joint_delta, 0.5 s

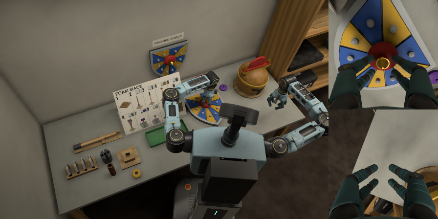R joints 109 67 -112 96 97 -85 -28, 482 -361 135, 0 0 -100, 56 83 0, 22, tips 19 -19 131, 19 19 131, -19 19 131, -19 -19 131. L joints 84 15 -93 70 -94 84 42, 536 45 59, -1 0 -100, 97 -24 0, 38, tips 19 27 131, 19 -27 131, -19 -27 131, -19 27 131. Torso joints 619. Base. Camera -535 237 1515, 56 5 -83, 8 -100 0

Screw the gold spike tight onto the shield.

R500500500500500500500499t500500500i500500500m500500500r500500500 L495471509456496503839489t500494500i500505500m500505500r500495500 B500500500
